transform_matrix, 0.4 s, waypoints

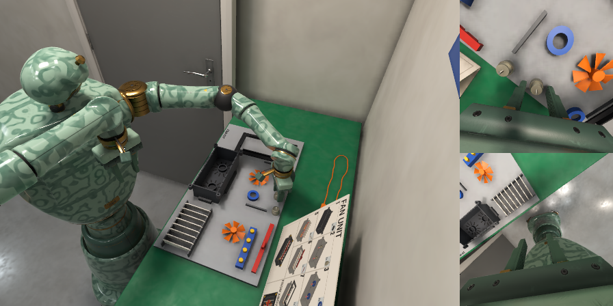R 312 30 293, 0 1 -100, -4 -100 -1, 40. L 585 420 37, 0 1 -100, -75 66 0, 40. Camera 887 -198 918, -46 53 -71, 76 65 -1
right matrix: 0.999 -0.044 0.004 0.312 -0.044 -0.999 0.008 0.030 0.004 -0.008 -1.000 0.293; gripper: 0.040
left matrix: -0.657 -0.754 0.001 0.585 -0.754 0.657 0.006 0.420 -0.005 0.003 -1.000 0.037; gripper: 0.040

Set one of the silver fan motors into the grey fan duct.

left gripper: 0.000
